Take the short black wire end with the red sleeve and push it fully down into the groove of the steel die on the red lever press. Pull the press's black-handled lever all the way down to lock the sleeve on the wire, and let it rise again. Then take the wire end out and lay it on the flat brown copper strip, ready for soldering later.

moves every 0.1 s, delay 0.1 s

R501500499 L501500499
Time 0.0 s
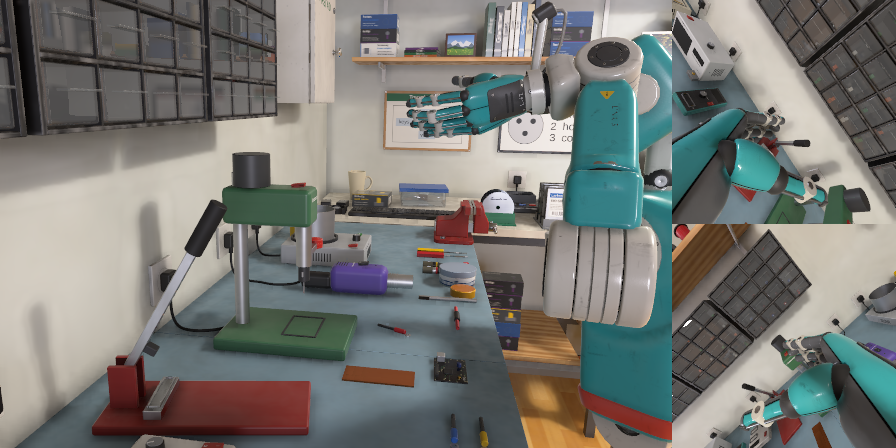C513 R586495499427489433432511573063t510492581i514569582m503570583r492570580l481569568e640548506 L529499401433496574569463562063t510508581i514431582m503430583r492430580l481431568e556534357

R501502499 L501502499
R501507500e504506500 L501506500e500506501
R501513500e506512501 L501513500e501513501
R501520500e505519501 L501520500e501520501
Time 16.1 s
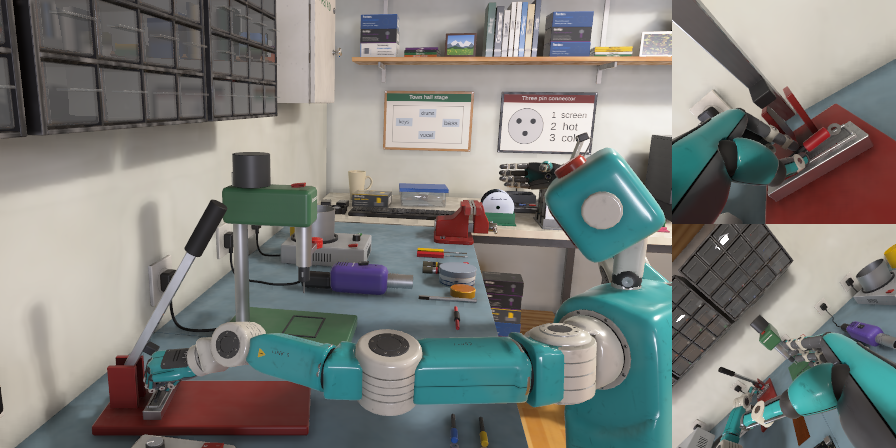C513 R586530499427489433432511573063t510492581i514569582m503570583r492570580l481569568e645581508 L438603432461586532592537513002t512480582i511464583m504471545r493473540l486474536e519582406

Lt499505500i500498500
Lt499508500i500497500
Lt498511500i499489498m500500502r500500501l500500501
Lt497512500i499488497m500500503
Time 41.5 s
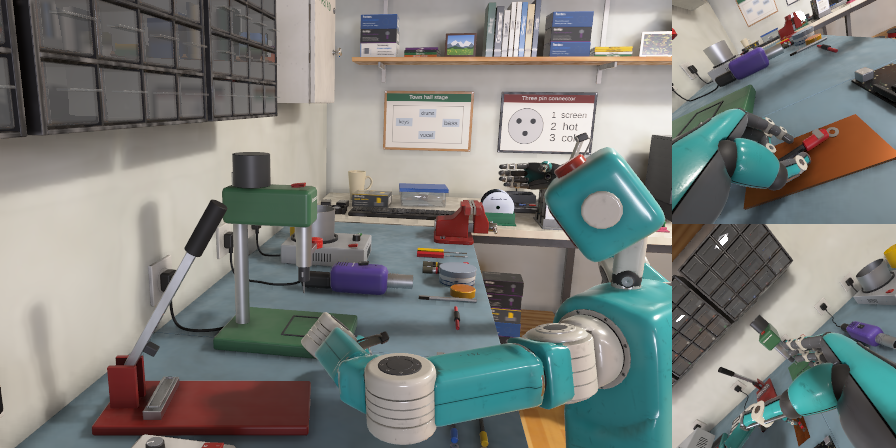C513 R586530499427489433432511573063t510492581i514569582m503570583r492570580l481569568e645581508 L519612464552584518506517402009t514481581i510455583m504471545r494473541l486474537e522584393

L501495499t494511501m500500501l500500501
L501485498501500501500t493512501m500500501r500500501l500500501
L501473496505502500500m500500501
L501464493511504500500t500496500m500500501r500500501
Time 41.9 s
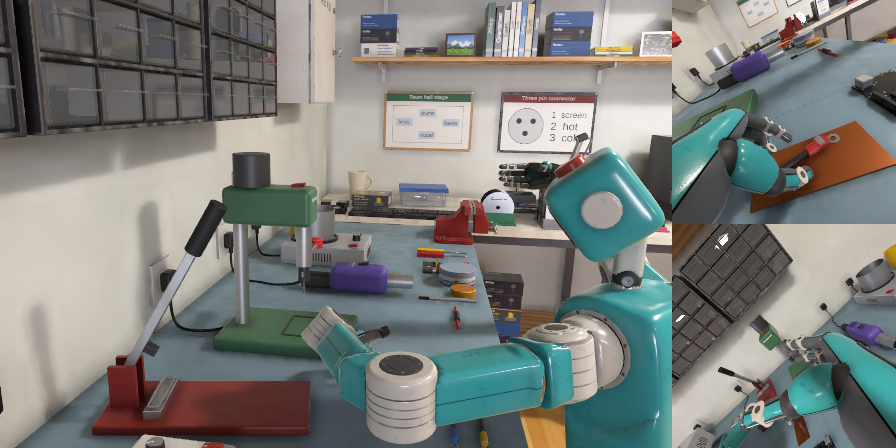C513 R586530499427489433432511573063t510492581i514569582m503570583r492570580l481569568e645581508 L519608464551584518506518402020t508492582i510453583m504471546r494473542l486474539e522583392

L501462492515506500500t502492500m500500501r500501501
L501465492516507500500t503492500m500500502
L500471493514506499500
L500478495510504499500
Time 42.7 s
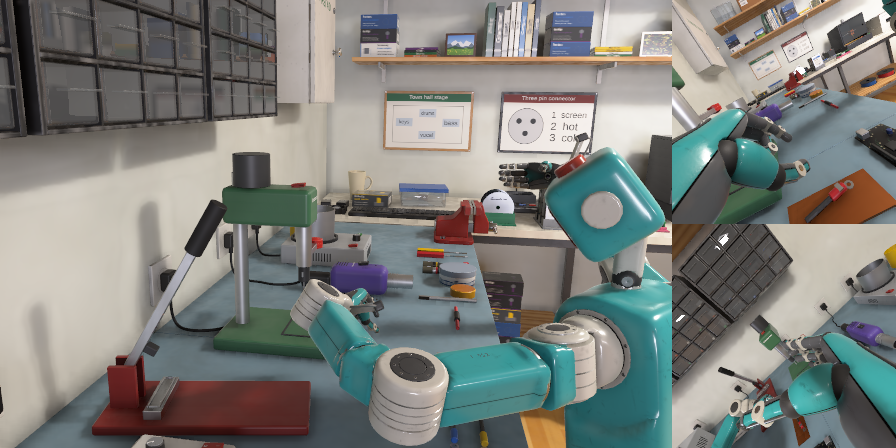C513 R586530499427489433432511573063t510492581i514569582m503570583r492570580l481569568e645581508 L518588460555576535495545411012t510484582i510453583m504471549r494474543l486474539e523581389

hold
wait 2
L500500499
hold
hold
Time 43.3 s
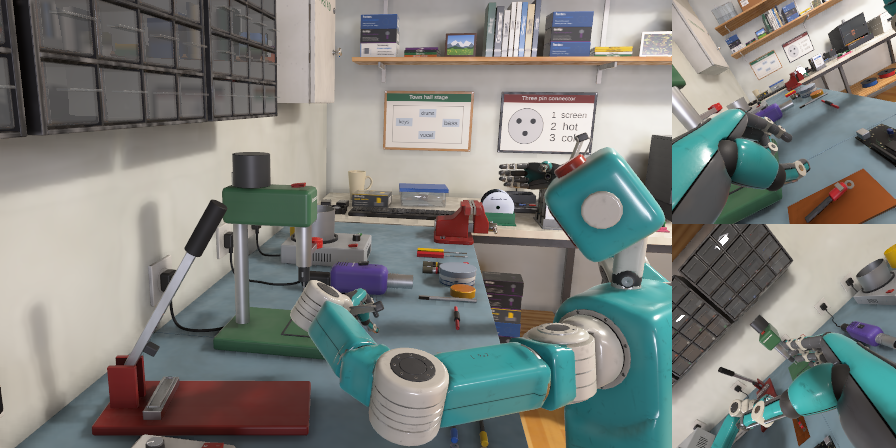C513 R586530499427489433432511573063t510492581i514569582m503570583r492570580l481569568e645581508 L518589460555576535495545411012t510484582i510453583m504471549r494474543l486474539e524581389

hold
hold
hold
hold
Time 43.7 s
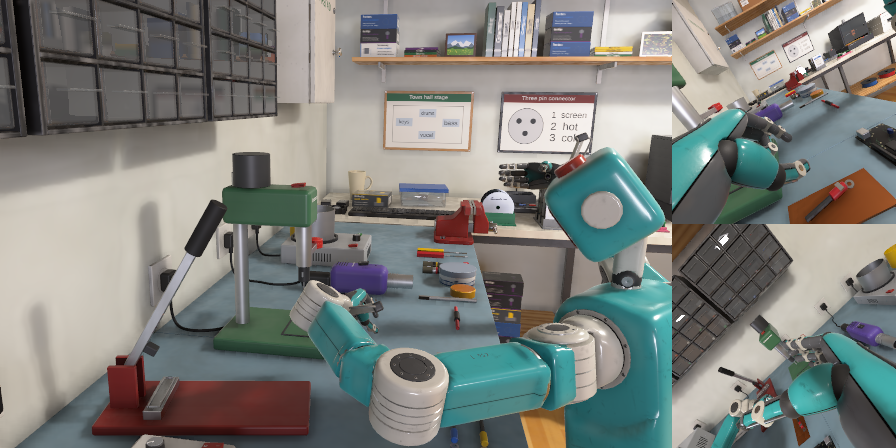C513 R586530499427489433432511573063t510492581i514569582m503570583r492570580l481569568e645581508 L518589460555576535495545411012t510484582i510453583m504471549r494474543l486474539e523581389

hold
hold
hold
hold
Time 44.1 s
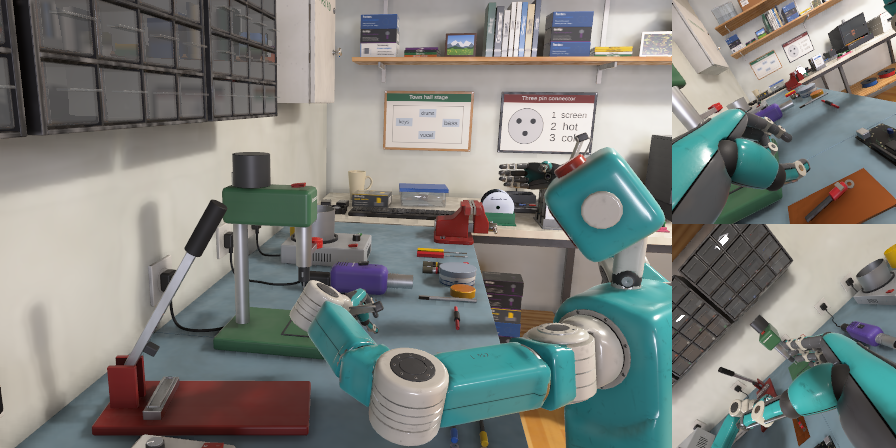C513 R586530499427489433432511573063t510492581i514569582m503570583r492570580l481569568e645581508 L518589460555576535495545411012t510484582i510453583m504471549r494474543l486474539e523581389

done
